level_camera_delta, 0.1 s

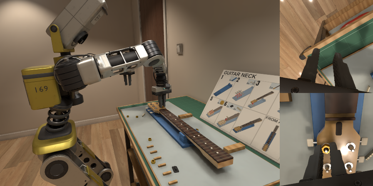R 111 328 915, 0 100 0, -88 0 -47, 13. L -109 238 1206, 0 100 1, 88 0 -48, 25. Base. Camera 402, -2 26 97, 100 8 0

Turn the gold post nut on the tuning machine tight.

R500501500500546499487 L500500500 B500500500
